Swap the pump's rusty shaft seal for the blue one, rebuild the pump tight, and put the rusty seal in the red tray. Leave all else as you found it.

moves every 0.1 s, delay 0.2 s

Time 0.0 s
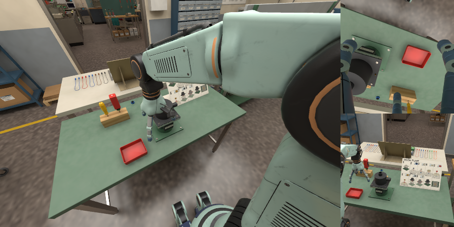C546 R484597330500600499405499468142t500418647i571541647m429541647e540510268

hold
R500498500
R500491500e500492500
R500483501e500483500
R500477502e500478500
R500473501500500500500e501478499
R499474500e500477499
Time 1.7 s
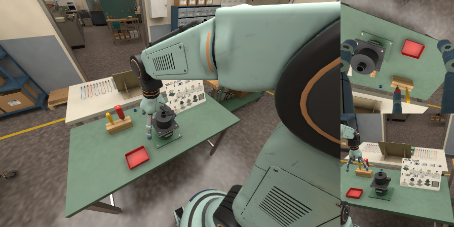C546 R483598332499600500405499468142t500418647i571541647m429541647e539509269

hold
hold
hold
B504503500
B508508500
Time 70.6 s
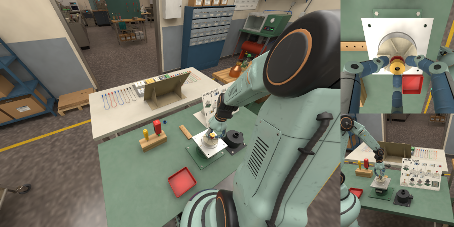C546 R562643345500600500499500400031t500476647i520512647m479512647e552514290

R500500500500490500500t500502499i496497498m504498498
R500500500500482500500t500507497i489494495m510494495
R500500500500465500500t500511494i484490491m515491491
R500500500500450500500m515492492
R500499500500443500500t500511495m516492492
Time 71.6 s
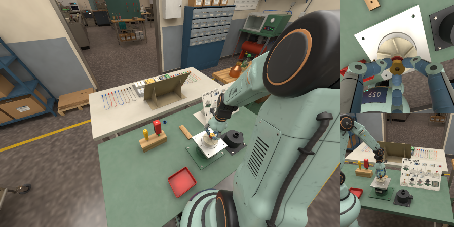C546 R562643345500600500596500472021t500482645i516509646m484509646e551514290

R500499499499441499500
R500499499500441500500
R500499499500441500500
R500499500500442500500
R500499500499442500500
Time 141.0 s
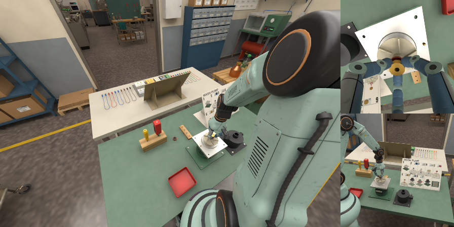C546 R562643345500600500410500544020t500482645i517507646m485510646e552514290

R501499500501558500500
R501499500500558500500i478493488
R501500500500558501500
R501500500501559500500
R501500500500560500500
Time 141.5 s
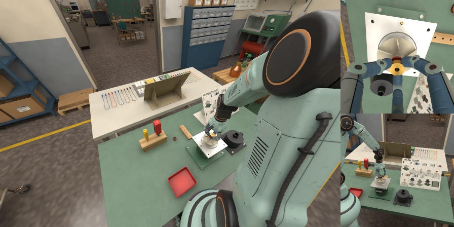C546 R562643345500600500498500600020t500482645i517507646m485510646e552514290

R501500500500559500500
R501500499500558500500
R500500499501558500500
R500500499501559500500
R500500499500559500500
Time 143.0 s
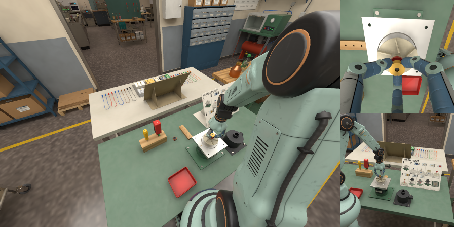C546 R562643345500600500500500400020t500482645i516508646m484510646e552514290

R499500500500499500500t500510496i483494492m515490492
R499500500500497500500t500503499i494498498m505497498
R499500500500491500500t500499500i501501500m499501500
R499500500500483500500t500497500i503502500m497502500
R500500500500466500500t500496500i503502500m497502500
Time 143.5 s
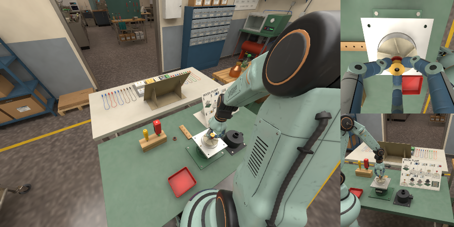C546 R562643345500600500502500400022t500481646i517508646m483510646e551514290

R500500500500450500500
R500500500500442500500i503501500m498501500
R500500500500441500500t500499500i502502500m498501500
R500500500500441500500t500498500i502502500m498501500
R500500500499442500500t500498500
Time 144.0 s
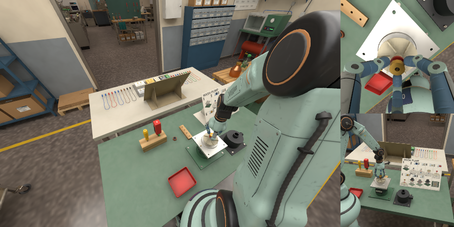C546 R562643345500600500573500432030t500477646i521510646m480512646e552514290

R500500500499441500500t500498501i501501500
R500500500500440500500m499500500
R500500500500441500500
R500500500500442500500i500501500
R500500500500442500500
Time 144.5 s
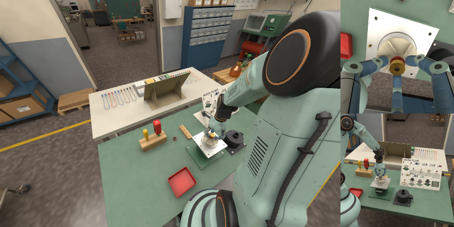C546 R562643345500600500594500535035t500474647i522512646m478513646e552514290

R500500500500440500500
R500500500499441500500
R500500500499441500500
R500500500500441500500
R500500500500440500500
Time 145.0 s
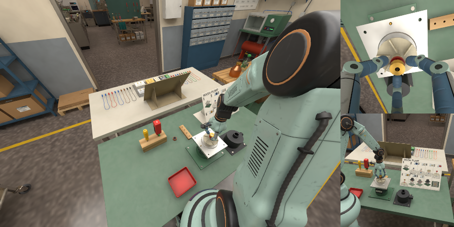C546 R562643345500600500511500599035t500474647i522513646m478513646e552514290

R500500500500440499500
R500500500500441499500
R500500500499441500500
R500500500499441500500
R500500500500441500500
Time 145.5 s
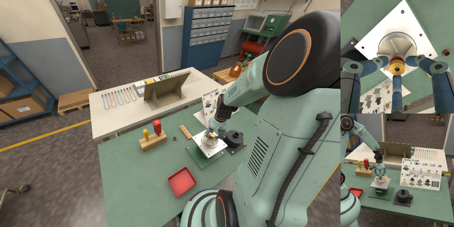C546 R562643345500600500416500554035t500474647i522513646m478513646e552514290

R500500500500441500500
R500500500500441500500
R500500500500441500500
R500500500500441500500
R500500500500445499500
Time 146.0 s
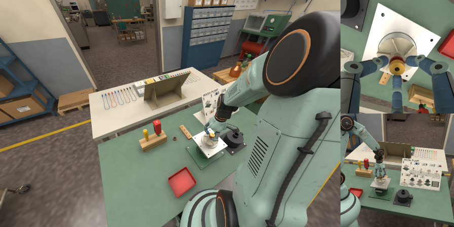C546 R562643345500600500414500449035t500474647i522513646m478513646e552514290

R500500500500465499500
hold
hold
hold
Rt500505500i496498500m504498500
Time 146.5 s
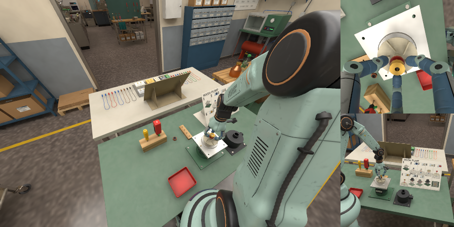C546 R562643345500600500462500408035t500474647i522513646m478513646e552514290

R500500500500501500500
R500500500500502500500t500505500i496498500
R500500500500504500500t500505500i496497500m504498500
R500500500500510500500m504498500
R500500500500518500500t500505497i494496497m507496497
R500500500500535500500t500510495i488493494m512493494
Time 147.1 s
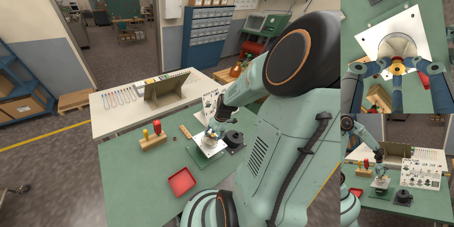C546 R562643345500600500457500410025t500480647i517510647m482510647e551514290

R500500499500550501500t500512494i485492492m514492492
R500500499500558501500t500512494i485492492m514491492
R500500499500559500500t500514493i483491490m515491491
R500500500500559500500t500515492i482490489m518490489
R500499500500558500500i481490489
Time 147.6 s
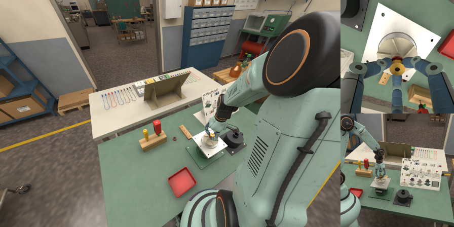C546 R562643345500600500405500469021t500481646i516509646m484509646e552514290

R500499500500558500500
R500499500501559500500t500515493i481489489
R500499500501559500500
R500499500500559500500
R500499500500558500500
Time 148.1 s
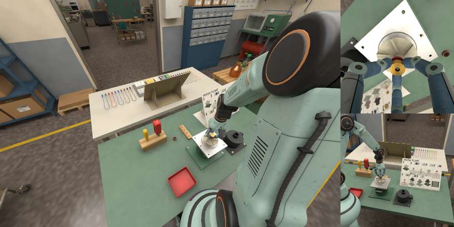C546 R562643345500600500429500570021t500482646i516509646m484509645e552514290

R500500500500559500500
R500499500501559500500
R500499500501560500500
R500500500500558500500
R500500500500559500500
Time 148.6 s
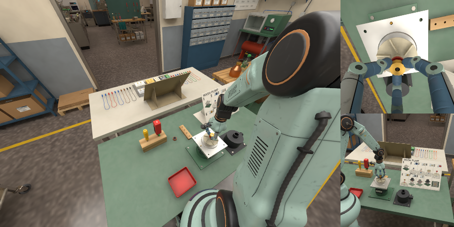C546 R562643345500600500530500595021t500482646i516509646m484509645e552514290

R500499500501559500500
R500499500501559500500
R500500500500558500500
R500500500500559500500
R500499500501559500500
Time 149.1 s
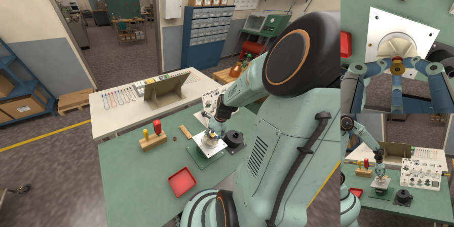C546 R562643345500600500599500516021t500482646i516509646m484509645e552514290

R500499500501559500500
R501500500500559500500
R501500500500558500500
R500499500500558500500
R500499500500555500500
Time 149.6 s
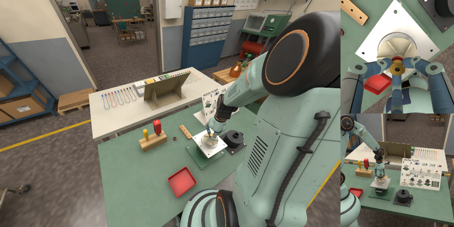C546 R562643345500600500559500419021t500482646i516509646m484508645e552514291

R501500500500534500500
R500499500500513500500
hold
Ri481489488m519492489
hold
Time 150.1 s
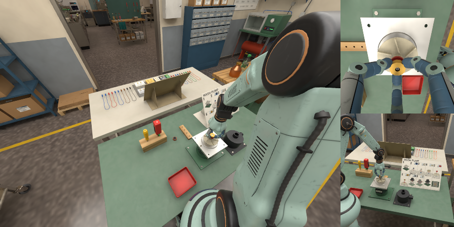C546 R562643345500600500499500400021t500482646i516509646m484508645e552514291

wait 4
R501498499500499500500t500508497i490494495m510495495
R501498499500497500500t500501500i499500500m501500500
R500499499500492500500t500498500i502501500m498501500
R500499500500483500500t500496500i504502500m497502500
R500500500500466500500m498502499
